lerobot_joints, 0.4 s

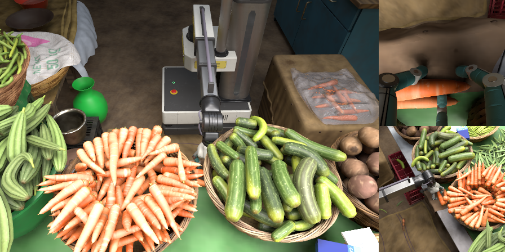R joints -88 175 175 -1 -81 -54, 80 829 20, 2 17 -99, -79 60 8, 53, tips 0 -35 147, 30 17 147, -30 18 147. Torso joints 257. Camera 215 1471 991, -6 -67 -74, -100 6 3
{"j1.pos": -87.9, "j2.pos": 175.4, "j3.pos": 175.4, "j4.pos": -0.7, "j5.pos": -80.5, "j6.pos": -54.4, "grip.pos": 37, "thumb_x.pos": 0.0, "thumb_y.pos": -34.7, "thumb_z.pos": 146.7, "index_x.pos": 29.7, "index_y.pos": 16.8, "index_z.pos": 146.6, "middle_x.pos": -30.2, "middle_y.pos": 17.7, "middle_z.pos": 146.7, "t1.pos": 256.7}

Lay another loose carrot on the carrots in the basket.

{"j1.pos": -84.8, "j2.pos": 182.3, "j3.pos": 182.3, "j4.pos": 0.1, "j5.pos": -84.8, "j6.pos": -57.6, "grip.pos": 37, "thumb_x.pos": 0.0, "thumb_y.pos": -34.3, "thumb_z.pos": 146.7, "index_x.pos": 29.6, "index_y.pos": 16.7, "index_z.pos": 146.6, "middle_x.pos": -29.7, "middle_y.pos": 17.2, "middle_z.pos": 147.1, "t1.pos": 256.6}
